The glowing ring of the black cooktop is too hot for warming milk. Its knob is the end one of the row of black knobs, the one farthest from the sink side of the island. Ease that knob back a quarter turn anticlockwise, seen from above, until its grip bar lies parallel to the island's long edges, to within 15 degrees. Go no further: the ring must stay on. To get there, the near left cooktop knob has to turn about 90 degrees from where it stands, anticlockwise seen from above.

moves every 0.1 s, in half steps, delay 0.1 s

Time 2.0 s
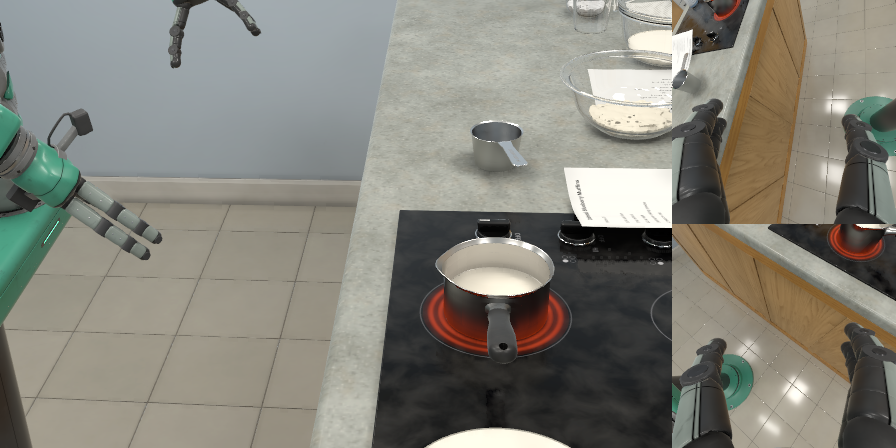C529 R432643523557574535556496417126t500425646i512574647m488574647e338571525 L444643680529568433407537497126t500575645i512426647m488426647e363579732

hold
R510500504500502500500t500506500i500494500m500494500
R524500512500504503500t500512500i500489500m500489500
R546502522500508506500t500511500i500489500m500489500
R564500532500510506500t500509499i500490499m500490499
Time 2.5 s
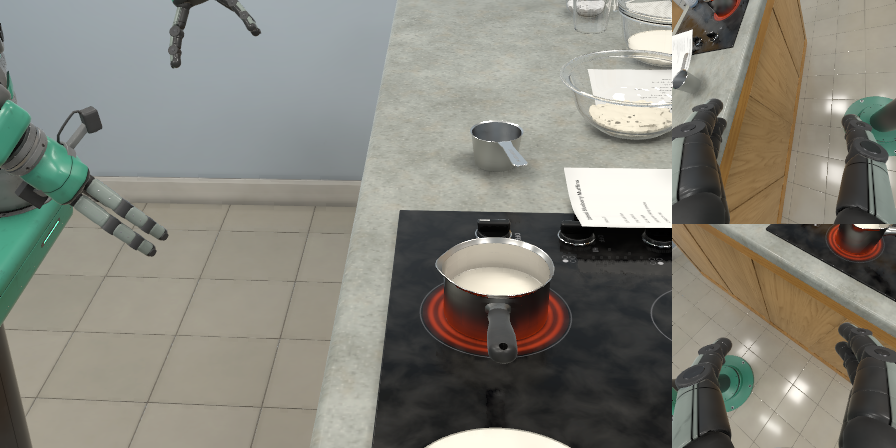C529 R434643524557575534554497416119t500431646i512567647m488567647e341570526 L444643680529568433407537497126t500575645i512426647m488426647e363579732

R581500540499514507500t500507500i500489500m500489500
R594498544499516507500t500506500i500489500m500489500
R598498548499516507500t500506500i500488500m500488500
R598500548499518507500t500506500i500489500m500489500
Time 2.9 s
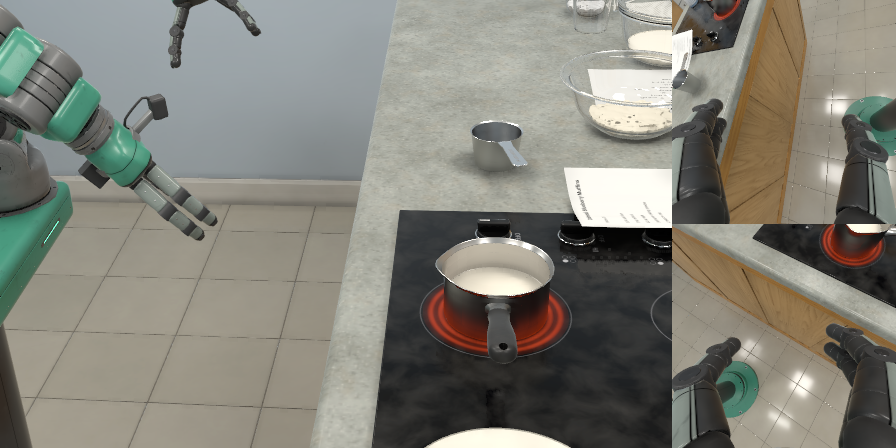C529 R453643533555579528546500411092t500443646i512552647m488552647e357567534 L444643680529568433407537497126t500575645i512426647m488426647e363579732

R598502548499518507500t500507500i500489500m500489500
R600502547499518504500t500508500i500488500m500488500
R600500547499518504500t500509500i500488500m500488500
R600504547499518504500t500509500i500488500m500488500
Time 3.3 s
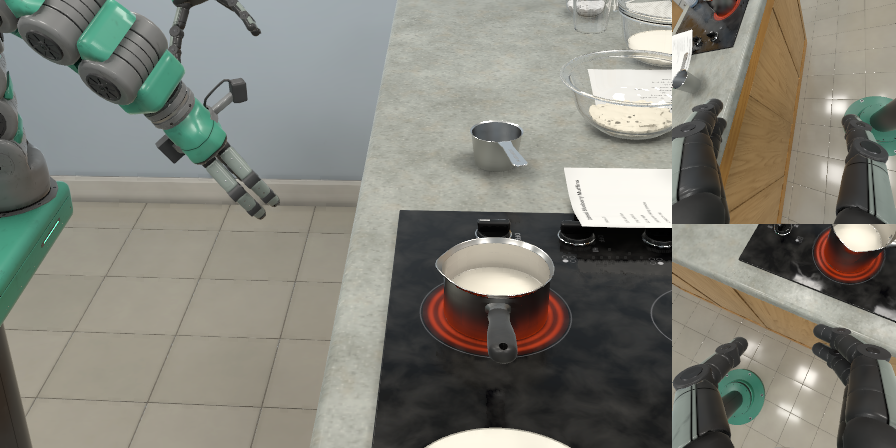C529 R474643543553582521535502406070t500451646i512538647m488538647e378565547 L444643680529568433407537497126t500575645i512426647m488426647e363579732

R600504547499518504500t500509500i500490500m500490500
R598504548499520504500t500509500i500495500m500495500
R600506547500520503500t500512500i500496500m500496500
R601508545500518503500t500512500
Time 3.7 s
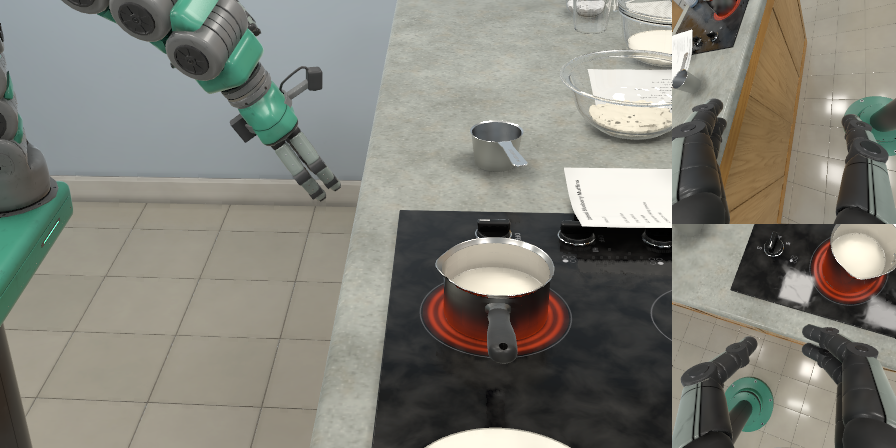C529 R494645552550586513522502402048t500463646i512528647m488528647e398569560 L444643680529568433407537497126t500575645i512426647m488426647e363579732

R602510544499518501500t500506499i500493499m500493499
R602512544499518501500i500499500m500499500
R594516541499518501500t500502500i500501500m500501500
R587516537499516501500
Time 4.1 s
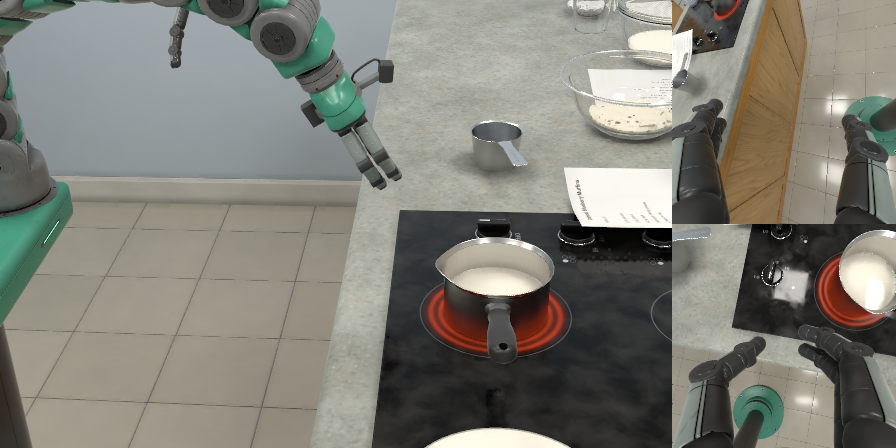C529 R513647561548587507511502401036t500471645i512524646m488524646e417578567 L444643680529568433407537497126t500575645i512426647m488426647e363579732

R580518533500514500500
R574520527500514500500e571554496
R568522524500512500500e568550505
R567526520500512500500e569556509
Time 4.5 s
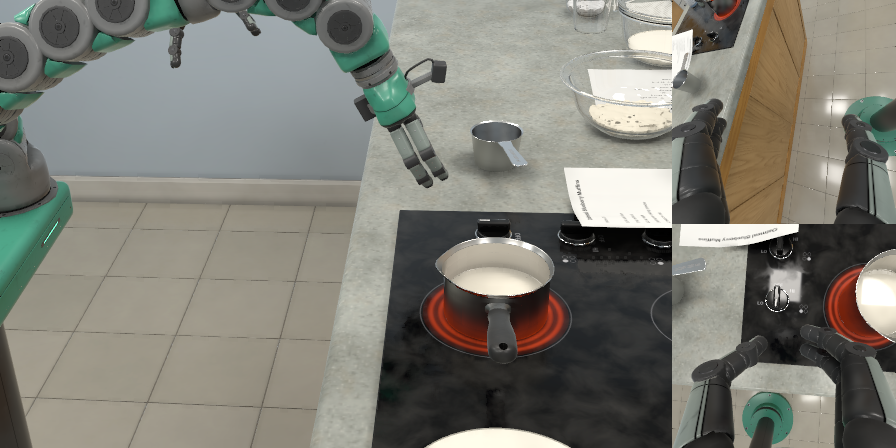C529 R531651569546589500499501400036t500473646i512526647m488526647e434591568 L444643680529568433407537497126t500575645i512426647m488426647e363579732

R561534515500512500500
R553534512499510499500
R538534507e537548508
R524526501
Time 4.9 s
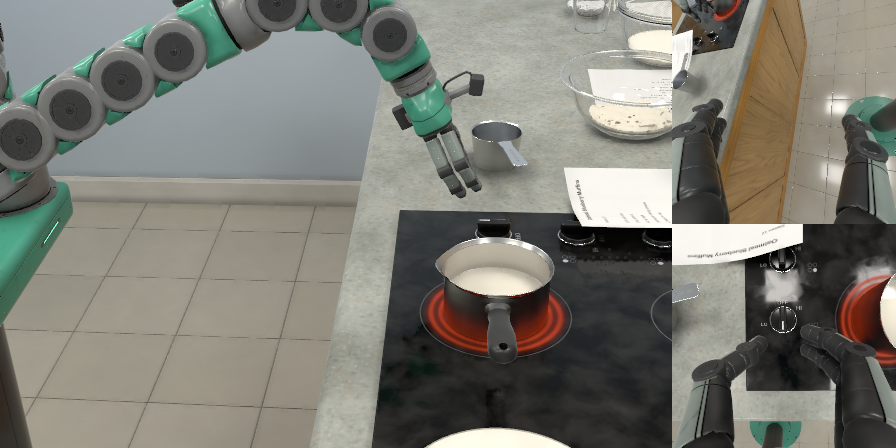C529 R542657572544590497492500400036t500473646i512526647m488526647e449605569 L444643680529568433407537497126t500575645i512426647m488426647e363579732

hold
R503504497
hold
hold
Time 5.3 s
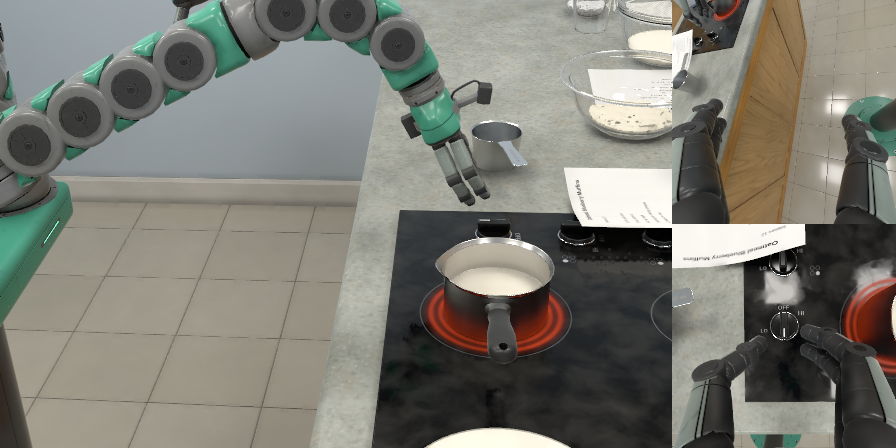C529 R545660572545589496492500400036t500473646i512526647m488526647e451609570 L444643680529568433407537497126t500575645i512426647m488426647e363579732

R504508499500502500500t500505500i500495500m500495500
R510518498500502503500
R516528498500502503500t500505500i500495500m500495500
R520534497500502503500t500504499i500497499m500497499
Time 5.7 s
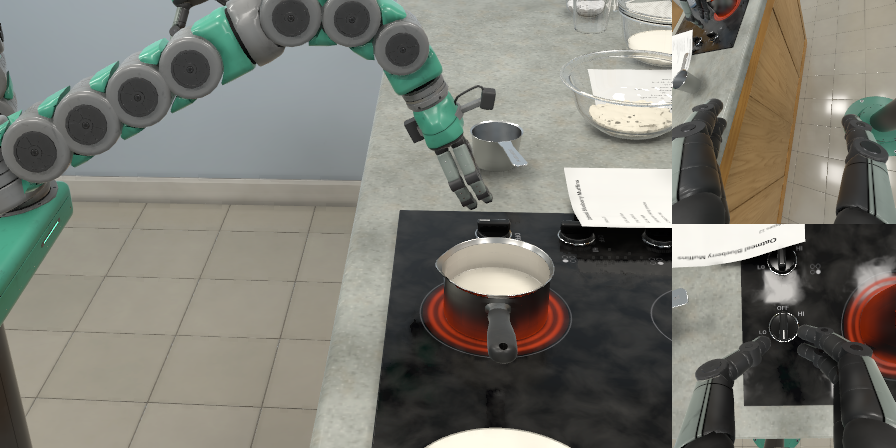C529 R546663572544590496491500400028t500477646i512522647m488522647e453611570 L444643680529568433407537497126t500575645i512426647m488426647e363579732

R518534498t500501500i500498500m500498500
R518538498500502503500i500499500m500499500
R516526501
R513528498e510516507
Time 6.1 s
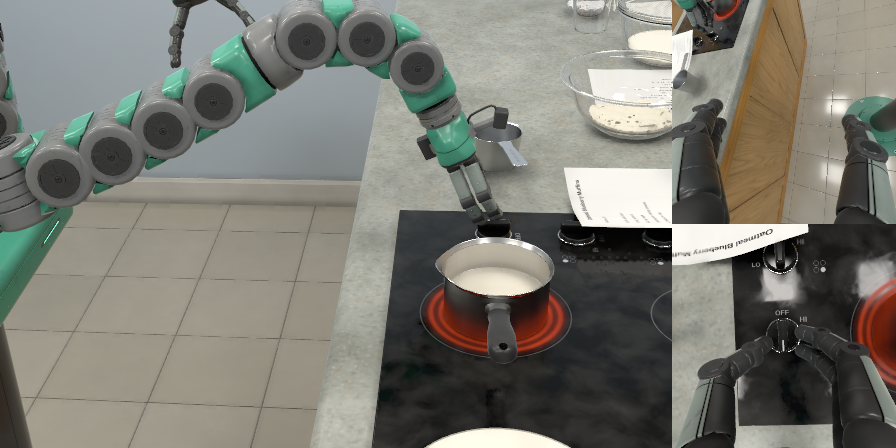C529 R550669572543590496490500401024t500479646i512520646m488520646e459621570 L444643680529568433407537497126t500575645i512426647m488426647e363579732

R508518497e502496507
R507512501e500492508
hold
R501504499
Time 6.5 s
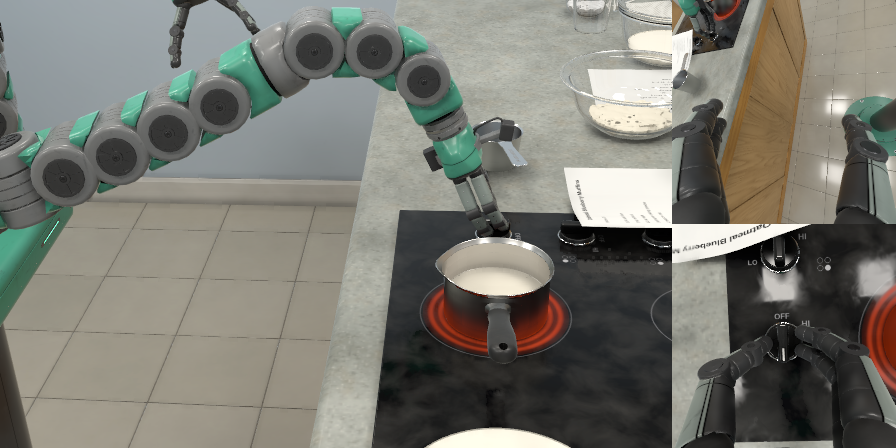C529 R552673571543590496489500401024t500479646i512520646m488520646e460624571 L444643680529568433407537497126t500575645i512426647m488426647e363579732

hold
Rt500503500i500497500m500497500
Rt500505500i500495500m500495500
Rt500505500m500499500
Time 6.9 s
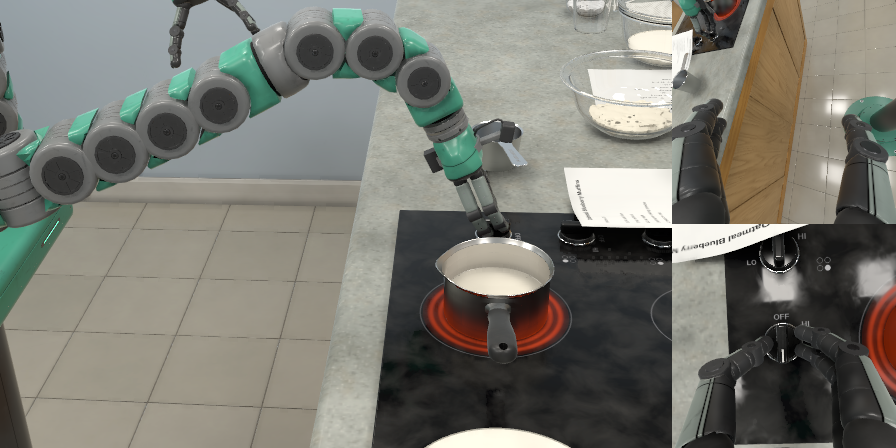C529 R552674571543590495489500401022t500480646i512519647m488520647e460623571 L444643680529568433407537497126t500575645i512426647m488426647e363579732

Rt500505500i500495500m500501500
Rt500505500i500495500
Rt500500499i500495500
R500500500t500499500i500495500
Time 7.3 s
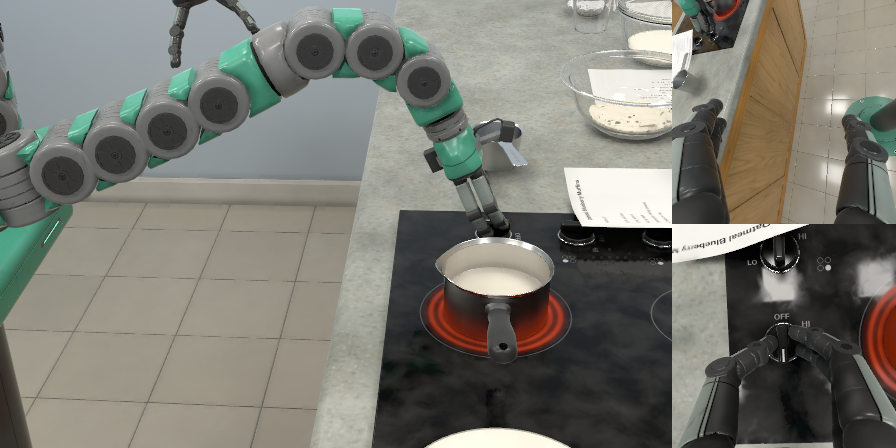C529 R552674571543590495489500401015t500485646i512513647m488520647e460623571 L444643680529568433407537497126t500575645i512426647m488426647e363579732

Rt500502500i500499500m500498500
Rt500508498i500497499m500495499
Rt500513495i500494497m500491497
Rt500514494i500491496m500489496
R500500500500494500500
R500500500497486500500t500514494m500488496
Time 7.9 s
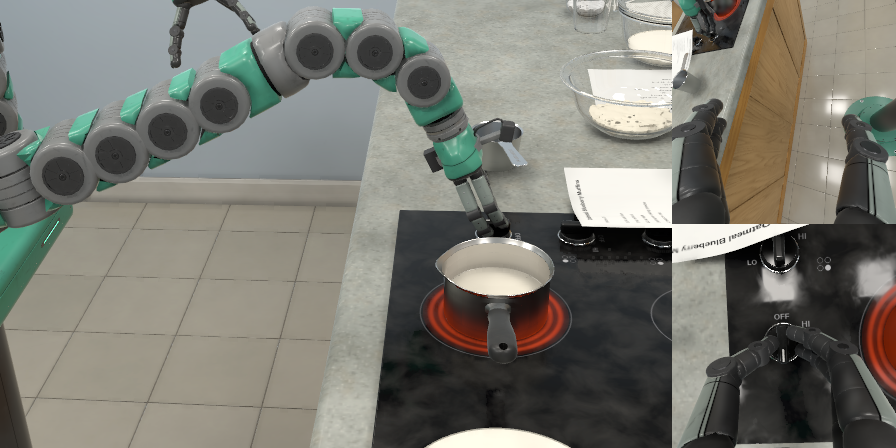C529 R552674571543590495490500401012t500486646i512511646m488520647e460623571 L444643680529568433407537497126t500575645i512426647m488426647e363579732

R500500500494476500500
R500502497494470500500
R500500494493466499500i500490496m500494498
R501500496492464500500m500496499
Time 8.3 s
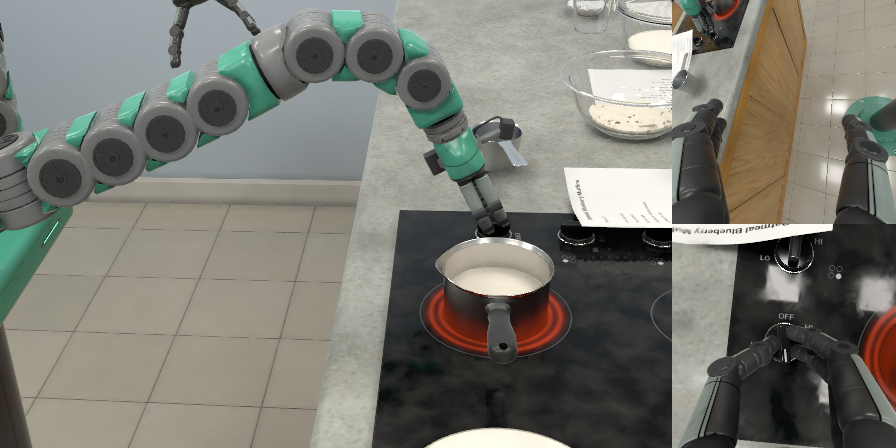C529 R552674572543590499508496400007t500488645i512511646m488513645e460623569 L444643680529568433407537497126t500575645i512426647m488426647e363579733

R501500496490462499500
R500502497490460499500
R500502494490460499500e497496480 L500500500
R500502494491462497500e495490482
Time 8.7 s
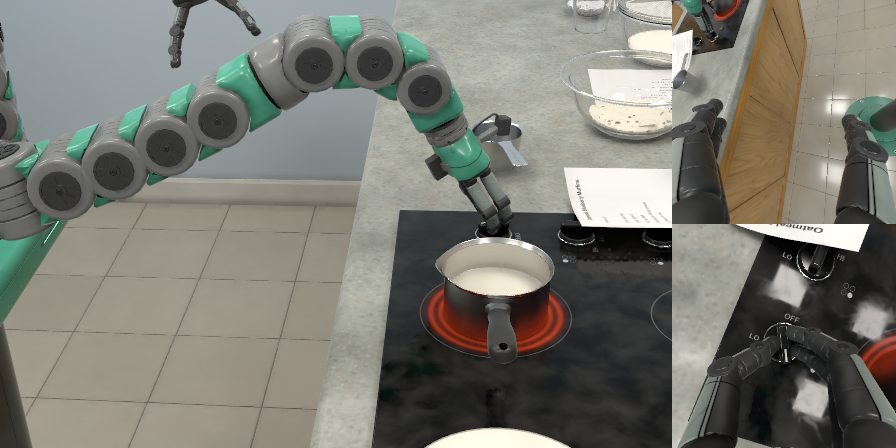C529 R552674572543590505535488407007t500488645i512511646m488514645e460626565 L444643680529568433407537497126t500575645i512426647m488426647e363579732

R501502496490464496500
R500502494489462497500
R500502494487462496500e501504487
R501502496487464496500e497492492
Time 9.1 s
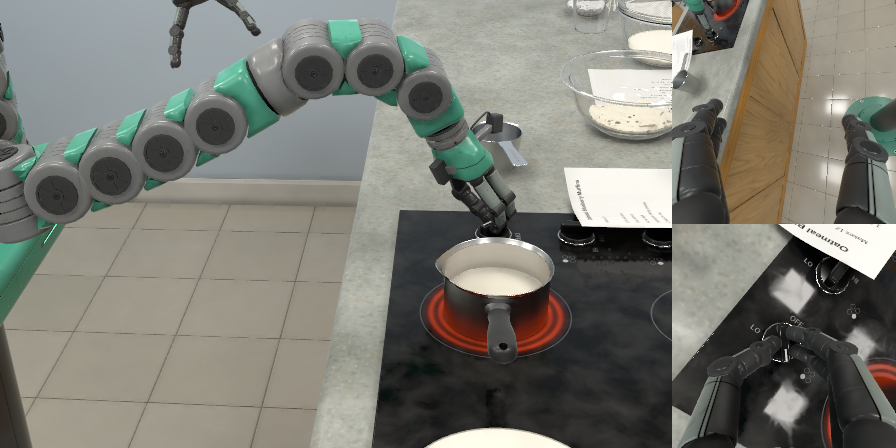C529 R552674572543590510558481421007t500488645i512510646m488514645e460626561 L444643680529568433407537497126t500575645i512426647m488426647e363579732

R501502496486464495500
R500502494483464495500
R500502494482466496500
R501502496480466497500
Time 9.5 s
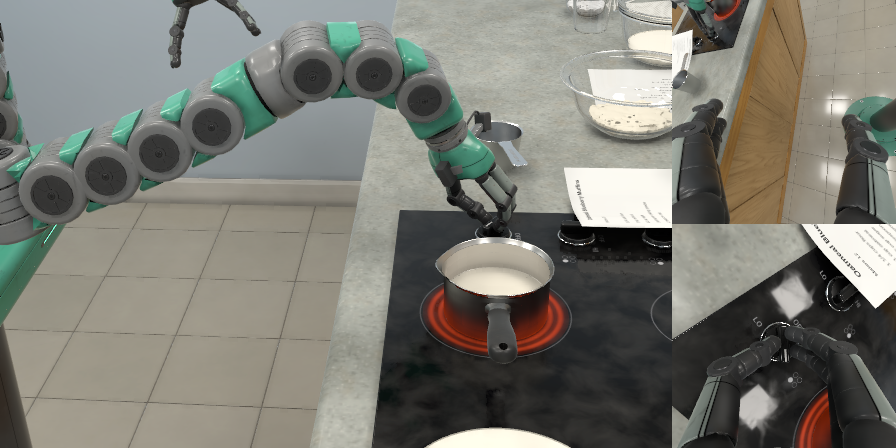C529 R552673572544589512574472438006t500488645i512509645m488513645e459626560 L444643680529568433407537497126t500575645i512426647m488426647e363579732

R503502497477466498500i500492497m500495497
R501502496476468499500 L500500500
R501502496476468499500
R501504496477468498500
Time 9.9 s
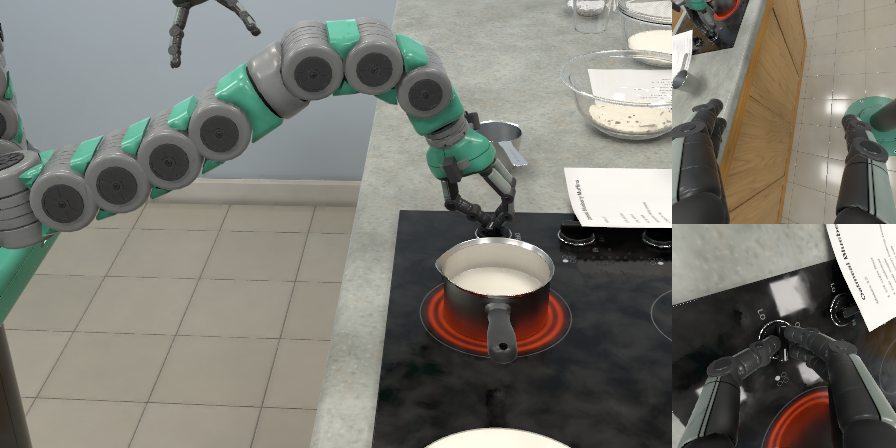C529 R551673572543590508586462466006t500488645i512508645m488513645e461629562 L444643680529568433407537497126t500575645i512426647m488426647e363579732

R501504496480470497500
R503504494483474497500
R503504494487480499500i500493498m500498500
R503504494490486499500
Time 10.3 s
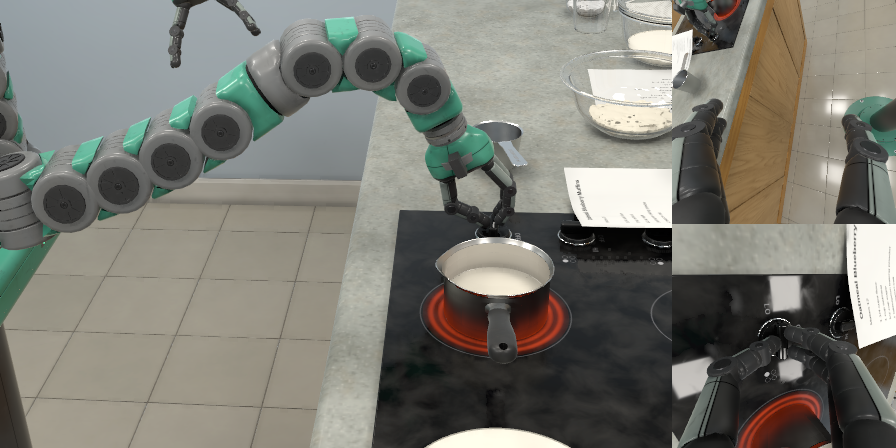C529 R551673572543590505590457490005t500488645i512508645m488511643e461629563 L444643681529568433407537497126t500575645i512426647m488426647e363579733

R503504494493492499500
hold
hold
R503502494t500510496i500495498m500501500e499486504
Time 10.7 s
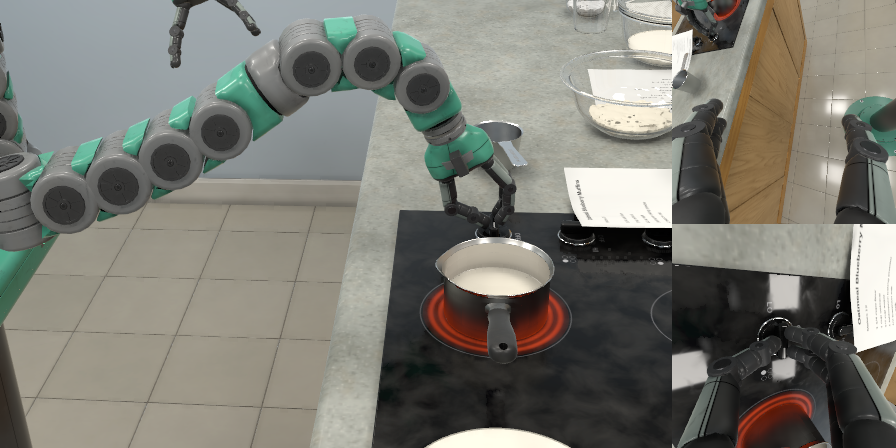C529 R551673572544590505590456496005t500488645i512509645m488510644e461629563 L444643680529568433407537497126t500575645i512426647m488426647e363579733

R501500496t500503499i500498499m500501500e494474506
R500496494t500499500i500501500e493470507
R499488496e493474507
R496476499t500499500i500501500m500501500e494478506
